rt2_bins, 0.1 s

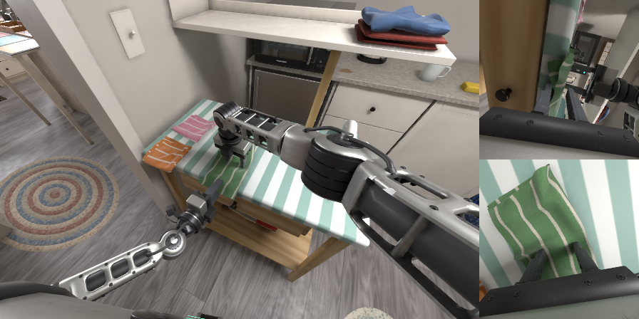R 526 89 875, 13 -5 -99, -38 -93 0, 54. L 418 125 866, 94 -33 -13, 12 -4 99, 28. Base. Head 9 49. Camera 117 11 1355, 65 10 -75, 15 -99 0

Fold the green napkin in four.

0 128 128 128 128 128 128 129 126 129 130 128 128 128 203 128 128 128 128 128
